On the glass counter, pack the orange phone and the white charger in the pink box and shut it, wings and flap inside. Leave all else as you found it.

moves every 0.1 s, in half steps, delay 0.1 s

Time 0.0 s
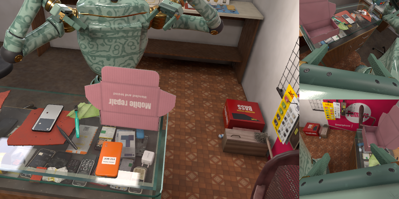C535 R434597514582555483500470405110e353628509 L512596532435556448437499578110e595612588

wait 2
B502501498
B505503497
R500500500 L500500500 B507504496
B510504494
B512506492
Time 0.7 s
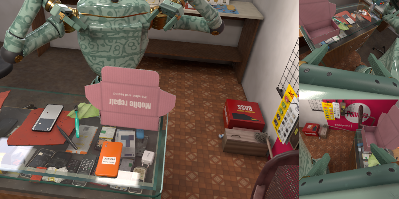C535 R434597513581555482499470405110e354628508 L512596530435556449438499578110e596612586

B514507491
B516508490
B518509488
B519510487
B521510486
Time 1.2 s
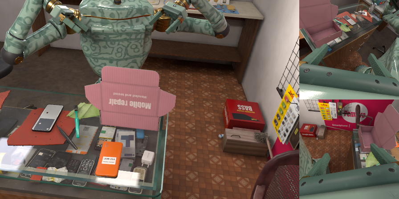C535 R436597507581555479496470405110e356628505 L515596521433556451441499581110e601612573

B523511485
B524512484
B525512484
B526513483
B527513483
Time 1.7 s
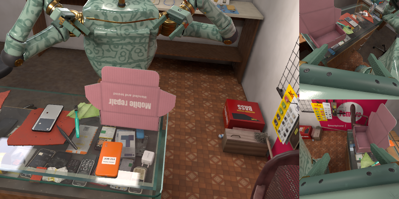C535 R439597497579555474491470405110e358628500 L518596507430556455445499584110e607612554

B527513482
B528513482
B528514482
B528514482
B527513482
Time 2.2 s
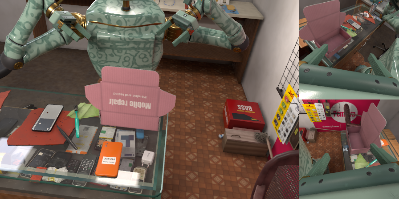C535 R441597485577555469484470406110e361628494 L521596490427556460451499587110e613612531

B526513483
B526513483
B525512484
B524512485
B523511485
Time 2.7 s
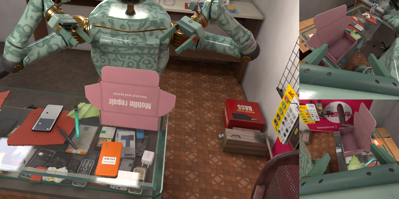C535 R443597474575555464478470407110e364628488 L523596473425556464457499590110e617612509

B521510486
B519510488
B518509489
B516508490
B513507491
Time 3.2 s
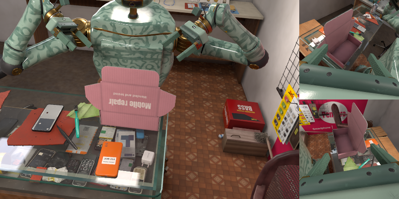C535 R444597465573555461474470408110e365628483 L524596461423556468461499592110e619612491

B511505492
B509504494
B507504496
B505503497
R501498502
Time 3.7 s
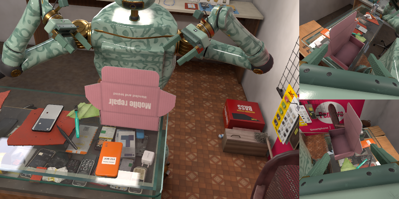C535 R444597460572555459471470409110e366628480 L524596454423556470464499593110e620612481

hold
hold
hold
hold
hold
R513492490504506502500 L495496494504496499500
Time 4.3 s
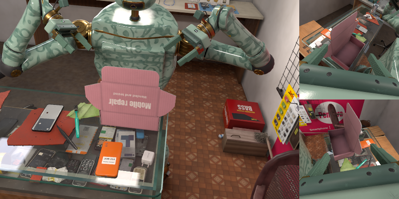C535 R444597460572555459471470409110e366628480 L524596453422556470464499593110e620612481

R526482478510514503500 L489492486509492498500
R539474465514522502500 L486490478512490496500
R547468456517528502500 L483488475514488495500
R549466449520530503500 L481488472516486495500
R548468445521530504496 L480488467518484494500
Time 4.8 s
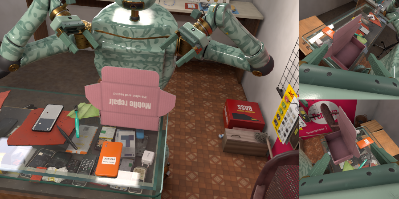C535 R453592451563562454456480412110e373610467 L520593448427561470456491590110e613607469

R544472443521528504500 L481488466518484494500
R540476441520528503493 L483488468516484495491
R538482438520530503500e554452466 L486490468516482495500
R534490436520530503493 L487490467516482495487
R530502434520528503500 L487492467516482495500
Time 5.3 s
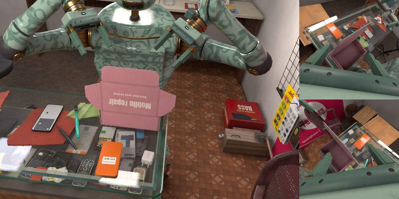C535 R463586437550573453437494423099e384597458 L516591440434569471444480581101e606601461

R524512433520528503500 L489494466516482495484
R520524434520530503500 L491496466515482496500
R515536435518530504500 L493498465515482496490
R511552439518530504500 L496502465514480495500
R507562444517530502500 L497506464514480495494
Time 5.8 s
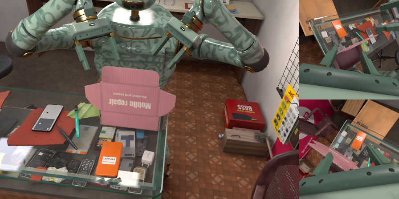C535 R470592417534584458417505445092e397592452 L513590429443577472430471565062e598594454

R506572449515532503500 L500510464514480495500
R507580454516532505500 L503514465512480493500
R508586461518530507500 L506518462512480493500
R507588467516530508500e526522488 L508524461511480491500
R508590471515530509500e521514491 L511534461510480490500
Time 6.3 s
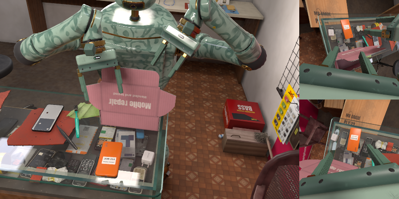C535 R471614404518592465404508472092e404598448 L514595419453584473417468546056e594592452

R507590477515532509500 L513542462509480488500
R510592480516532508500e534522489 L512546463506482488500
R511590481515530509500e537520489 L510544467504486489500
R509574488512524509500 L508540474504490489500
R508554494509516505500 L505536481503492490500
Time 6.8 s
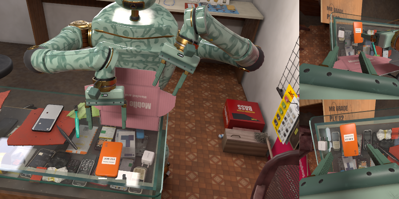C535 R474638398502597476400502501092e413603446 L516606409466590473408475530056e591593450

R503528498505510504500 L503520490
hold
L500498503
hold
hold
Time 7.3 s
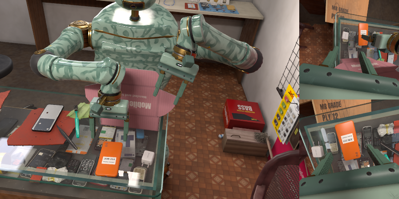C535 R474643397498598479400500507092e415605445 L517610407470591473407478528056e591594450

hold
L500496503
R501496502
hold
hold
hold
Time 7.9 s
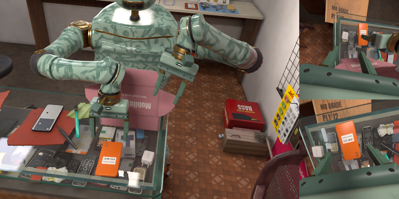C535 R475643397498598479400500507092e415605445 L517610407470591473407478528056e591594450

R500516500500498500500
R502536496
R503554490500498500500e500522500
R501562489499496498500e500526500
R500556490
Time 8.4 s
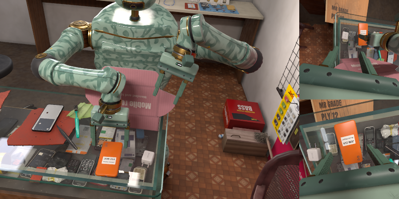C535 R475654395499598479400500505092e415610445 L517610407470591473407478528056e591594450

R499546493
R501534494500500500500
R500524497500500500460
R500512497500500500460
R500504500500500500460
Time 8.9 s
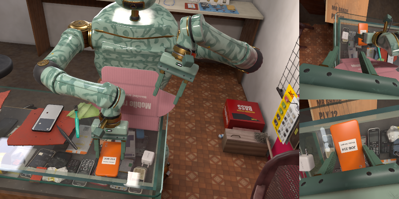C535 R475662393499598479400500504069e416614445 L517610407470591473407478528056e591594450

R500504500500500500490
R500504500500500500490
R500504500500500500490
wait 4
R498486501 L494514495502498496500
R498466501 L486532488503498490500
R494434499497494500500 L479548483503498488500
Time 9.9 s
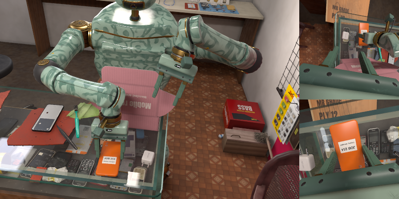C535 R475661393499598480400500504068e416614445 L516612406472592474406479527056e590594449

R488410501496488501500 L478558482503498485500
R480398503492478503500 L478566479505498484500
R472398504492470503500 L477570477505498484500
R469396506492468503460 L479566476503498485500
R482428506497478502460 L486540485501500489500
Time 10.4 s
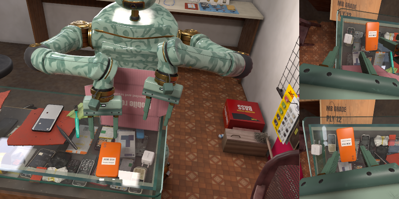C535 R470636393502597474401498486056e411600446 L510629400486596477403492525056e581596444

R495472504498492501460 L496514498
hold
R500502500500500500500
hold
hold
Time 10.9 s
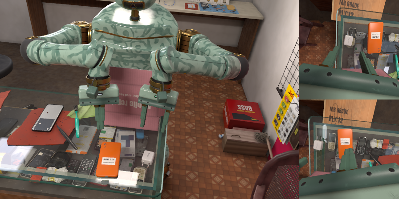C535 R468630394503596473402497479000e408594448 L509633399489597478403495525056e578598442

R505516504502506499540
R511534504504512499540
R518552507506516498540
R523566507506520498540
R524578504506520498540
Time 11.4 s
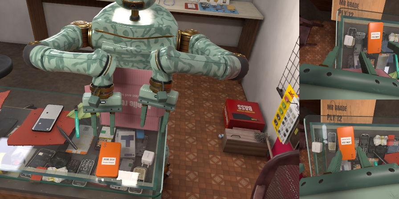C535 R471639395502597476401499488055e410598447 L509633399489597478403495525056e578598442

R517584499506518498522
R511578494504510499500
R503568490
R501550492
R501534494499500498460
